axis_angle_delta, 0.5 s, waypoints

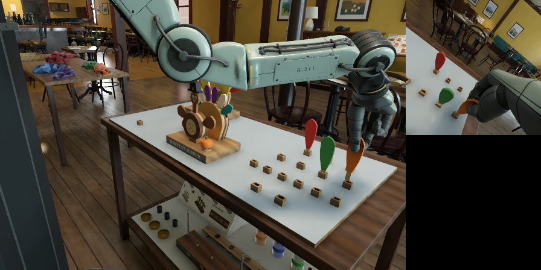R 748 104 142, 0 0 -100, 74 67 1, 1, tips 20 46 148, 30 67 149, 8 65 150, -13 48 73. Base. Camera 370 -538 420, -2 93 -38, 100 2 1

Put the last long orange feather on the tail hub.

position: -1.0 2.5 10.9; rotation: 0.74 0.67 -0.02 3.0; gripper: 0.0; thumb: 0.2 1.9 -0.7; index: -0.2 -0.9 -0.4; middle: -0.1 -1.0 -0.5; ring: 0.0 0.2 -0.5
base: 0.0 0.0 0.0
